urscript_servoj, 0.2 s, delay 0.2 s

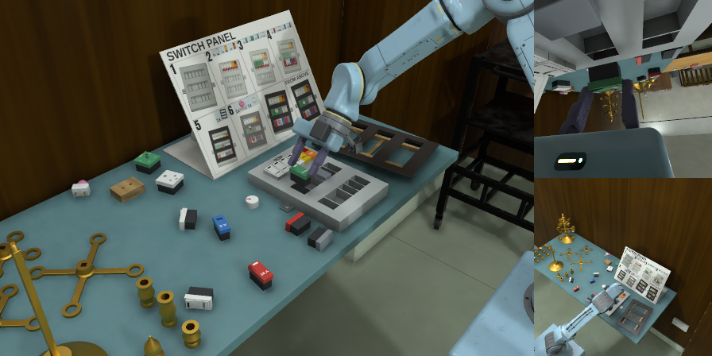R joints 33 46 39 103 7 48 -119, 575 65 906, 1 64 -77, -100 3 0, 43. Torso joints 484. Camera 52 750 1475, 57 -60 -57, -73 -69 0
servoj([0.5753, 0.7967, 0.6865, 1.7976, 0.1213, 0.8437, -2.0758])
rq_move(102)
set_torso([0.484])

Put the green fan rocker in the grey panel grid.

servoj([0.5791, 0.8261, 0.6908, 1.7889, 0.1076, 0.8518, -2.1029])
rq_move(139)
